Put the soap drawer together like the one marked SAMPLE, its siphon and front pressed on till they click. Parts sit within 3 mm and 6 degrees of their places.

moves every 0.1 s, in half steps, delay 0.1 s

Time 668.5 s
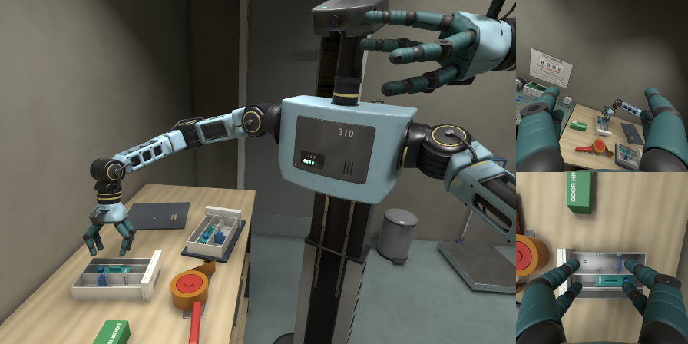C523 R398630414501597475400500496060t519462631i519538631m481538631r481462631e443566489 L535497343401507509506462592112t519566631i519434631m481434631r481566631e615564330

hold
hold
hold
hold
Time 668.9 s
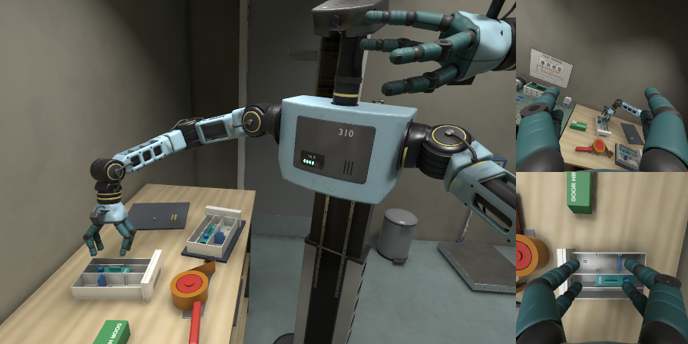C523 R398631414501597475400500496060t519462631i519538631m481538631r481462631e443566489 L535497343401507509506462592112t519566631i519434631m481434631r481566631e615564330

done
